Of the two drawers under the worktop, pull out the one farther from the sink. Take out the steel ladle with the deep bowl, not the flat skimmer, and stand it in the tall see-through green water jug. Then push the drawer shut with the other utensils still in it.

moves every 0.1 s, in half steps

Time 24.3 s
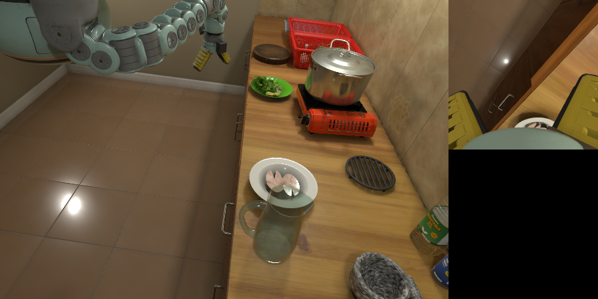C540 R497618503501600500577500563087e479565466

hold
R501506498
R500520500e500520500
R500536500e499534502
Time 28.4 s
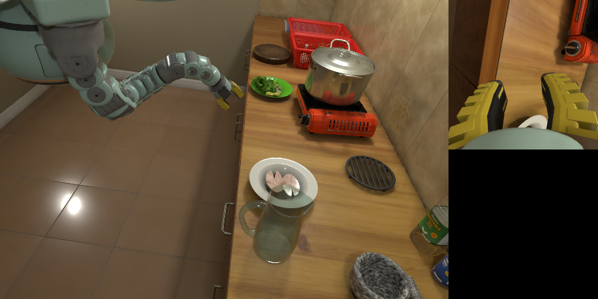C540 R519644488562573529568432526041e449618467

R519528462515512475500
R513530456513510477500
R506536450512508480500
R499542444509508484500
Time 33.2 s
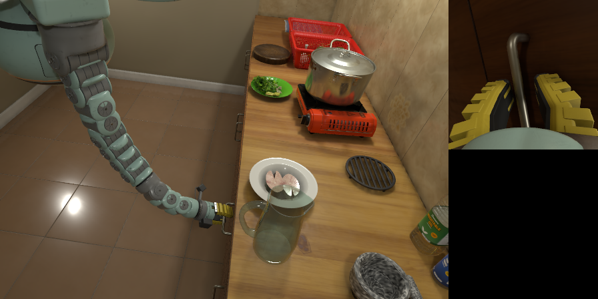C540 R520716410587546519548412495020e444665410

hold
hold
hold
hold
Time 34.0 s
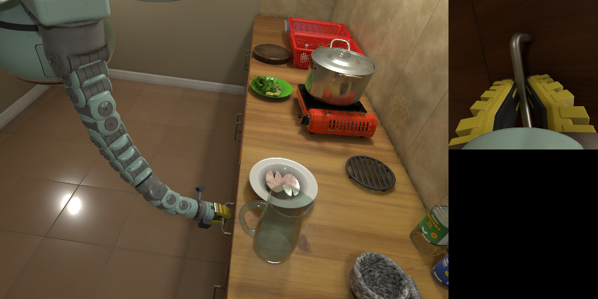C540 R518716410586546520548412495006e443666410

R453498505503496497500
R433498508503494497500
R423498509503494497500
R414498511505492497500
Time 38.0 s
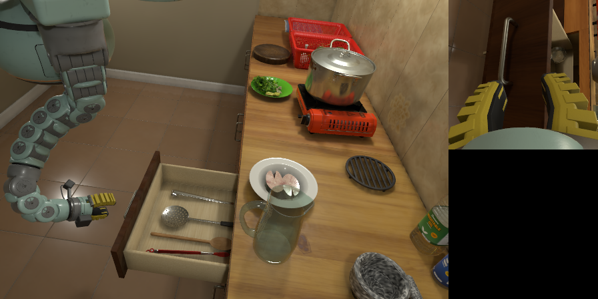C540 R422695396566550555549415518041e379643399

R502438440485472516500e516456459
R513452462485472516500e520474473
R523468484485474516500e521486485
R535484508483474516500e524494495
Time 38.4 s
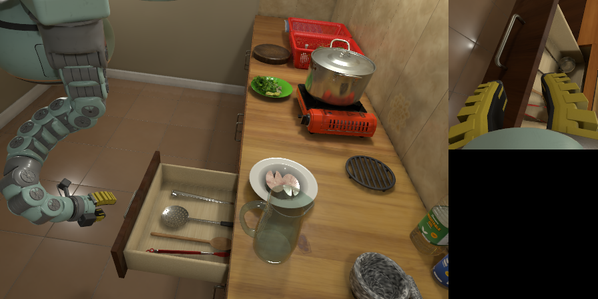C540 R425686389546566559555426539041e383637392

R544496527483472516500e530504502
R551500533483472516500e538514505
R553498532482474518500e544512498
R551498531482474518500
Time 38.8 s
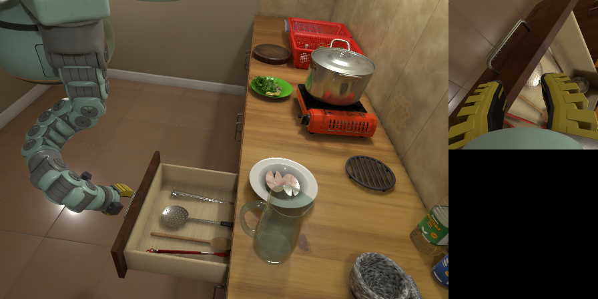C540 R436686397524579557554440560041e391638393

R551500533483472516500
R551500533483472516500
R551498533484474518500e568498467
R548498535484472518500e578498466
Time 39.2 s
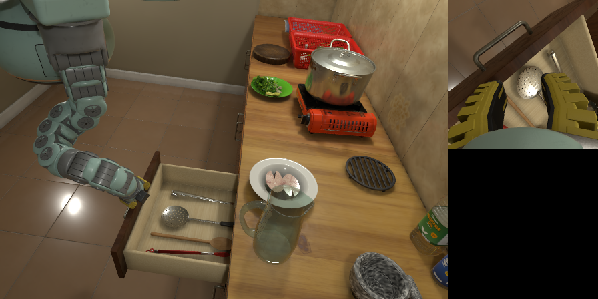C540 R446686403504586550547454575041e404638387

R549500533482472518500
R549500531483474516500
R547500532485474516500e604508494
R546502534485474516500e604498499
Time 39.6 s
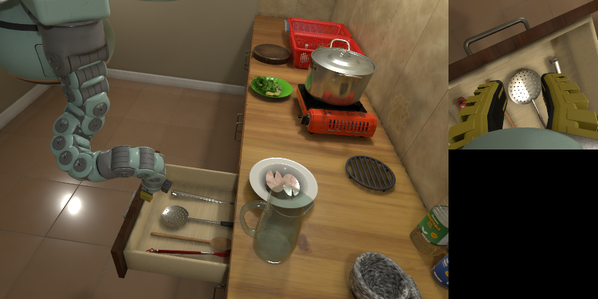C540 R458686411481591536534472590041e425640384

R543506539485474516500e604494509
R538514550485478515500e594500527
R533522559487480511500e583508545
R523534571489482509500e568518559
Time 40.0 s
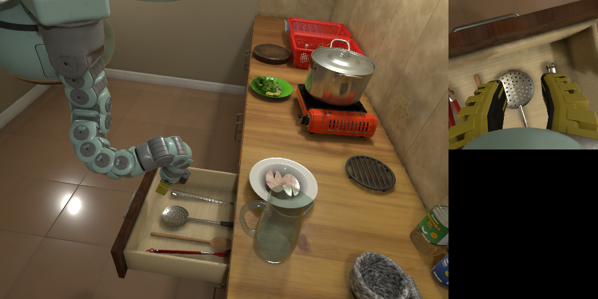C540 R466690423466591523521484596041e446640389

R516542582491486508500
R511546584492490506500
R507546583495490505500
R505536564495492503500
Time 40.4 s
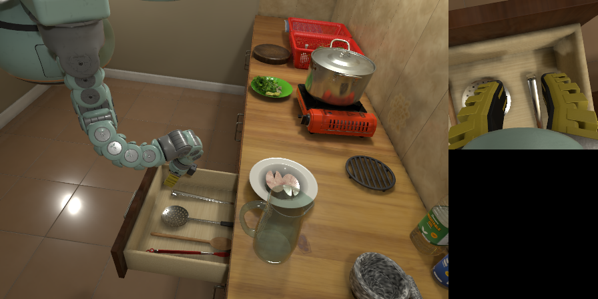C540 R468700441459590515514490599041e456647406

R504522543e519502537
R503510520499498498500e513494514
hold
R500500500
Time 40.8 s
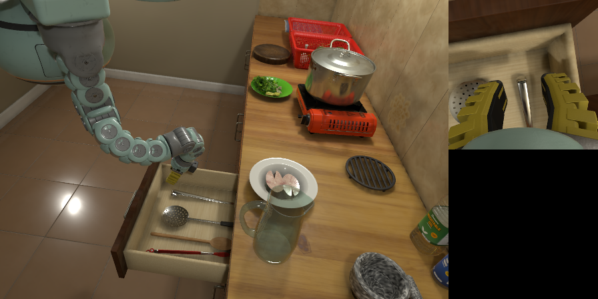C540 R468702445459590513513491599041e459647411

R500500500
hold
R500508500e500508500
R500524500e500524500
R500538500e500538500
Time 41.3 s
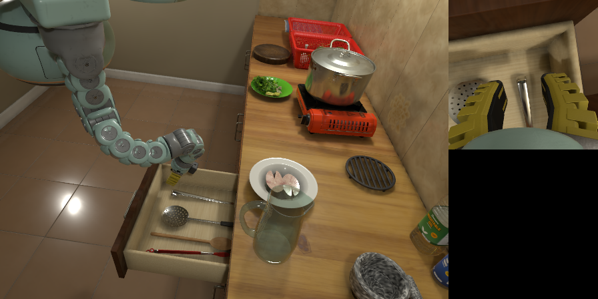C540 R468705445459590513513491599041e459649411

R500546500e499544502
R500550500e499544502
R500544500e499542502
R500532500e501536498
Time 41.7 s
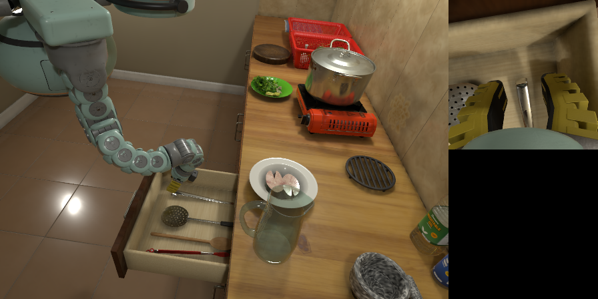C540 R468715445459590513513491599041e459659412

R500514500e501522496
hold
hold
R500502500
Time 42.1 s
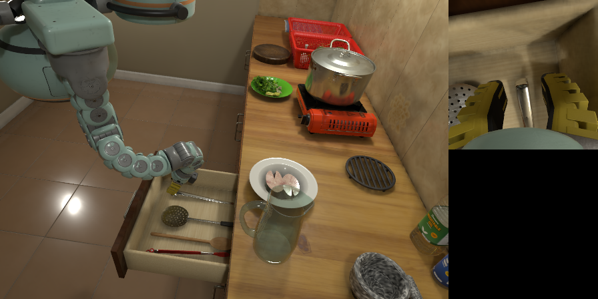C540 R468717445460590513513491599041e459662411

hold
R500504500
R496518499
R494534500e499506502
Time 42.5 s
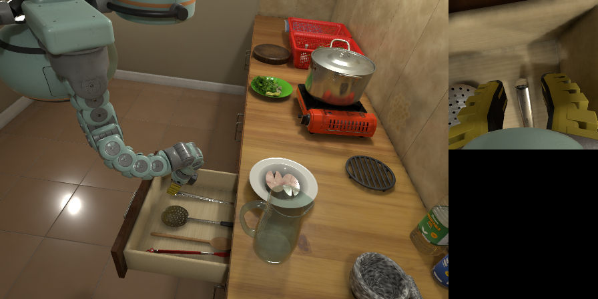C540 R468719445459590514513491599041e459662411

R492538500
R494532498
R496524501
R498518501
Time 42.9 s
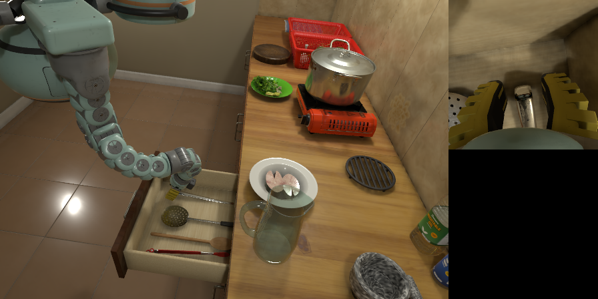C540 R466726445459590514513491599041e458665413

R500508500
hold
R500500500500500500460
hold
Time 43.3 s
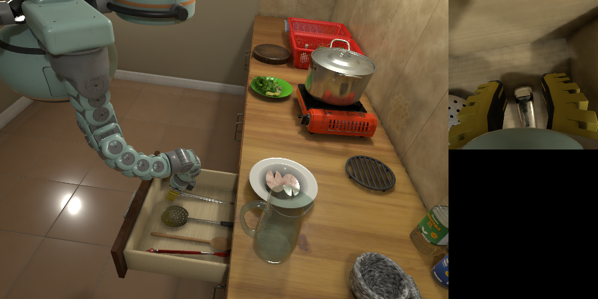C540 R466727445459590514513491599041e458665413

hold
hold
hold
hold
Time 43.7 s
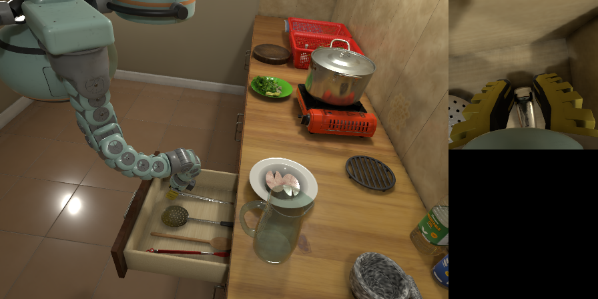C540 R466727445459590513513491599021e458665413

hold
hold
hold
hold
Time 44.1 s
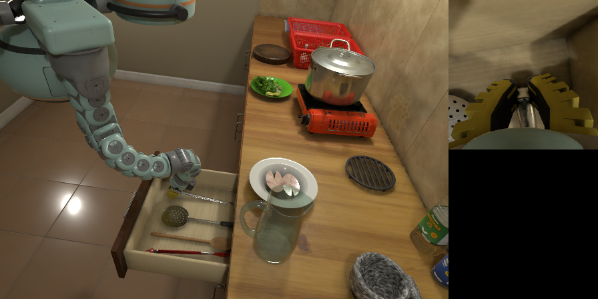C540 R466727445459590513512491599011e458665413

hold
hold
R500496500
R500484500e501482498
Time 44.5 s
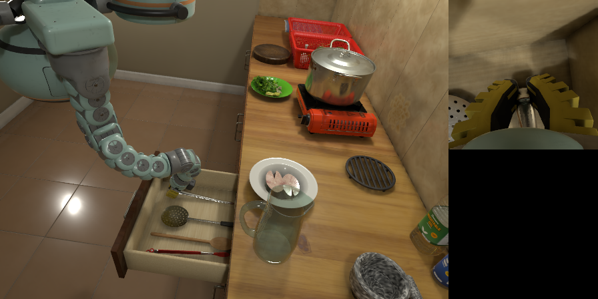C540 R466727445458590514513491599011e458665413

R501468498e501466498
R502458499e499458498
R502458501e499460498
R502468501e498466499
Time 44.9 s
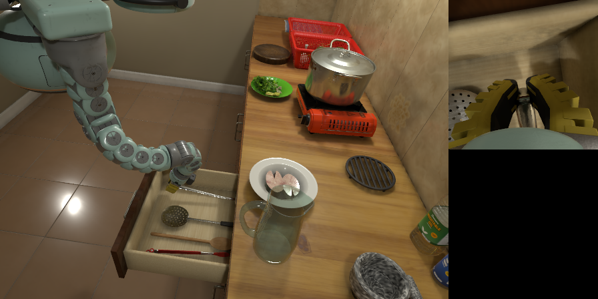C540 R466718445458590514513491599011e458657413

R502486501499500496500e498482501
hold
R498500499
hold
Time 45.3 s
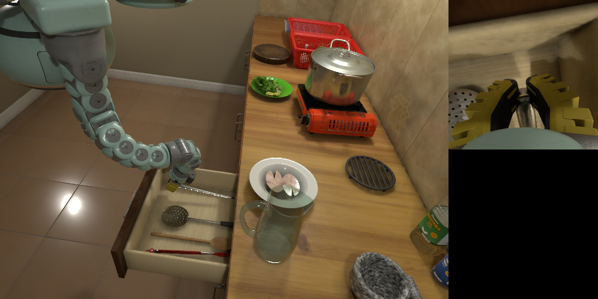C540 R466717445459590513512491599011e458655413

hold
R501490502501500502500
R501480504502500507500
R501464504502502515500
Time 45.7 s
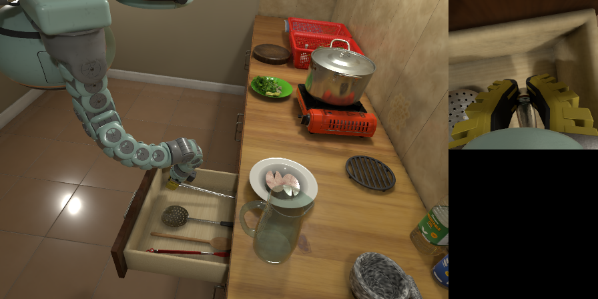C540 R466714446455588515513490599011e459654413

R496448505502502523500
R497434512504504528500e538470507
R497424518506508531500e541462503
R495416524505516526500e528460496
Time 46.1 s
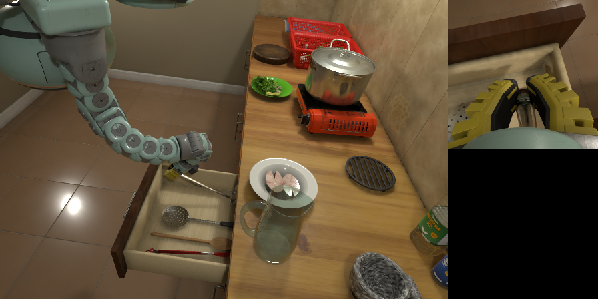C540 R465699448438576520521491597011e466648414

R492416529503524520500e515464485
R490416537502530513500
R488414542503534511500
R488412542503538511500
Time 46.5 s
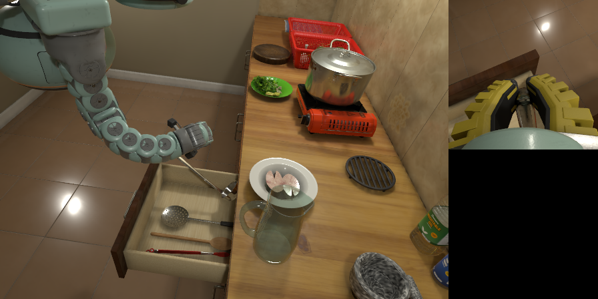C540 R463681456438570536543492590011e468641409

R488414540503538511500
R488422536503534511500
R489432530502528509500
R495452524502522507500e496494493
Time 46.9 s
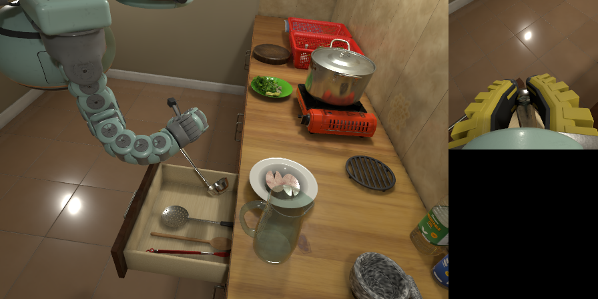C540 R461665464444566550564495577011e466636404

R498470514501514504500e497500497
Re499498498
R499496502
hold
hold
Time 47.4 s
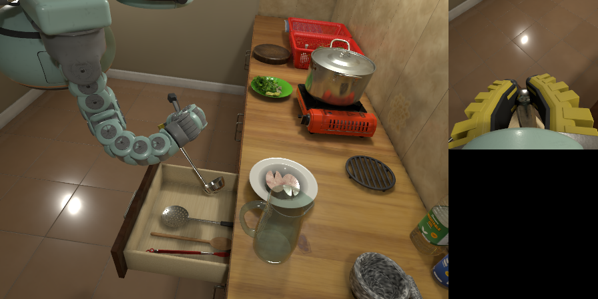C540 R460662465445564553567496574011e466636404

R504490499501502498500
R508478500504506499500
R516462501508512502500
R522444502510516503500
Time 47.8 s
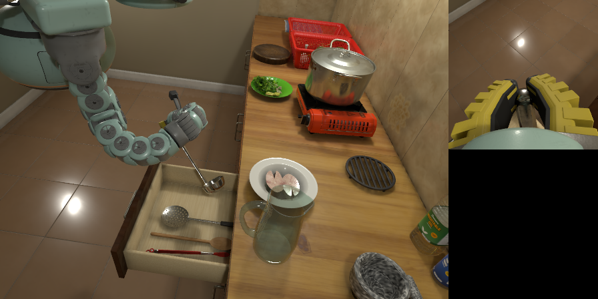C540 R462658465447562558570494571011e466634402

R529422500513520504500
R534408497519524505500
R541402495521528506500
R544398492521528506500
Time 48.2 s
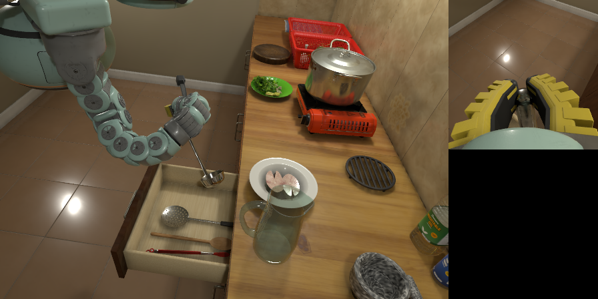C540 R469639464457552574582488556011e468629396

R546396486521528506500
R545398482521530506500
R544400477523530507500
R545398473523530507500e507472469
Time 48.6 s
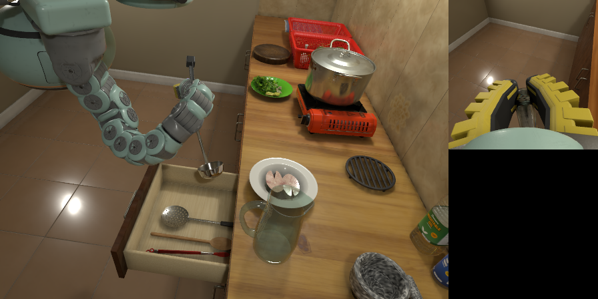C540 R479617460473538589593485535011e470621389

R544400469521528506500e510476474
R545400465522528504500
R545404461523530507500
R543404458523530507500
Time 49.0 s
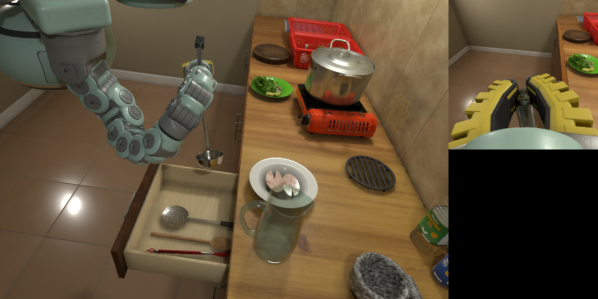C540 R488595453492522597598486511011e471614383

R540406453521528506500
R541406451522528504500
R540416447522530504500
R541422443520530504500
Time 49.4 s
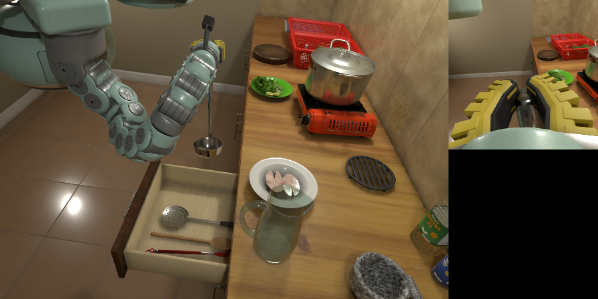C540 R497575442513507599599490488011e470605376

R545430438518530503500
R548438435516530501500e498480479
R551448431516530501500e504488480
R554458428515530500500
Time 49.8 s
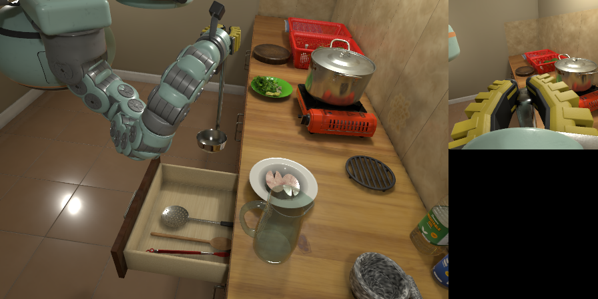C540 R505563430532496595595494468011e469600371

R558466427511532499500
R561474424511532497500
R566482423509532496500
R570490422507532496500
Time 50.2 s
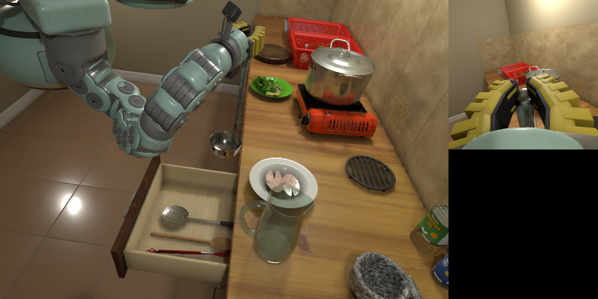C540 R520555411554486583583497445011e470598369

R573492421505534495500
R573496419505534495500
R571498418505534495500
R571500418505534495500
